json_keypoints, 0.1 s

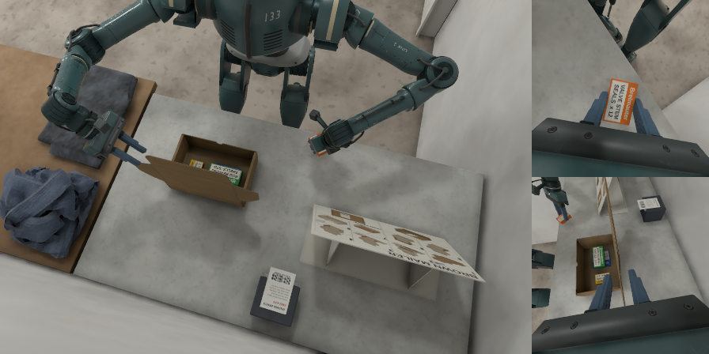R 533 -208 1084, 11 66 -74, 99 -2 13, 29. L 287 260 858, -25 -20 -95, -64 77 0, 44. Base. Camera 809 218 1951, -32 -9 -94, -23 97 -2
{"right": {"points": [519.6, -287.2, 1173.1, 508.6, -207.2, 1081.0, 557.2, -208.4, 1087.2]}, "left": {"points": [316.8, 283.9, 972.2, 267.0, 284.7, 858.4, 307.8, 235.3, 858.2]}, "base": [0.0, 0.0, 0.000]}

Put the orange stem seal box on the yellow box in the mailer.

{"right": {"points": [519.4, -287.3, 1173.0, 508.6, -207.2, 1081.0, 557.2, -208.5, 1087.2]}, "left": {"points": [324.3, 261.3, 997.2, 276.1, 253.3, 883.4, 321.8, 212.8, 883.3]}}
